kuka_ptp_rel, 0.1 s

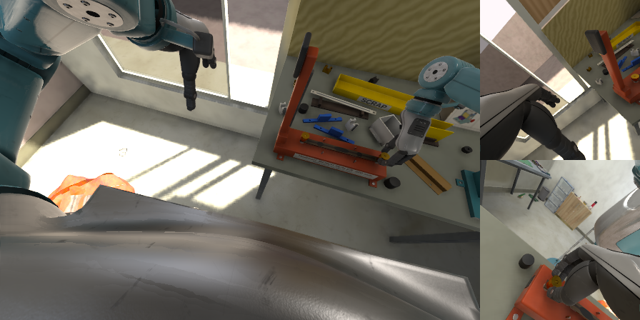R joints 84 40 -98 59 107 -104 -152, 455 -348 886, 0 0 -100, -99 15 0, 20, tips 15 27 125, 24 62 126, 6 62 126. L joints 81 42 -54 142 63 -115 81, 387 158 1107, 0 0 -100, -100 0 0, 96, tips 15 12 123, 21 -106 124, 4 -106 125. Torso joints 327. Base. Camera 121 15 1361, 42 10 -90, 24 -97 0

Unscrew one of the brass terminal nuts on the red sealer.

R: PTP_REL {A1 -1.10, A2 2.62, A3 1.99, A4 0.45, A5 3.67, A6 3.32, A7 8.69}
R: GRIP(24.3)
R: SET_index({index_x 0.2, index_y 2.1, index_z 0.0})
R: SET_middle({middle_x 0.0, middle_y 2.2, middle_z 0.1})
L: PTP_REL {A1 0.04, A2 -0.05, A3 0.00, A4 0.00, A5 0.02, A6 -0.05, A7 0.04}
